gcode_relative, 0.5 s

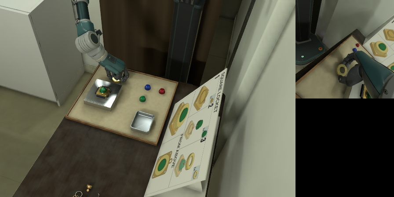R 434 -127 23, 0 -1 -100, -34 94 -1, 36, tips 15 20 124, 24 72 125, 6 71 125, -10 43 58, -22 41 53. Base. Camera 1158 337 901, -59 -25 -77, -44 90 4

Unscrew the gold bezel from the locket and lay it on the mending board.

G91 G1 X0.3 Y0.7 Z0.1 A0.2 B0.0 C0.9 S38.8
M100 (thumb) -0.5 -7.3 0.4
M100 (index) 0.1 5.8 0.3
M100 (middle) -0.1 2.8 0.3
